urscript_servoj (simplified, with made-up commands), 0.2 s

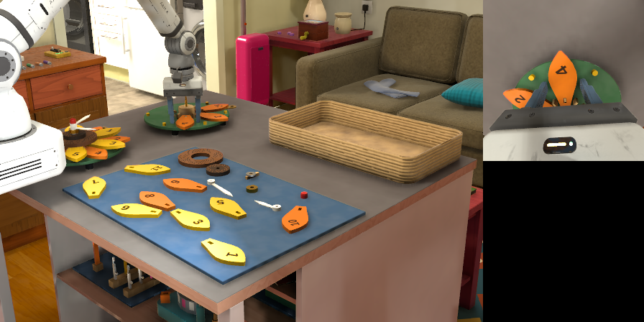R joints -4 51 92 0 36 139, 646 36 39, 0 0 -100, -70 71 0, 65. Torso joints 546. Base. Camera -588 -1378 625, 67 65 -36, 69 -73 -2
servoj([-0.0621, 0.8927, 1.6123, -0.0037, 0.6317, 2.4257])
rq_move(105)
set_torso([0.546])
set_base([0.000, 0.000, 0.0000])

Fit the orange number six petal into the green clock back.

servoj([-0.0573, 0.8659, 1.6299, -0.0035, 0.6407, 2.4118])
set_base([0.000, 0.000, -0.0003])
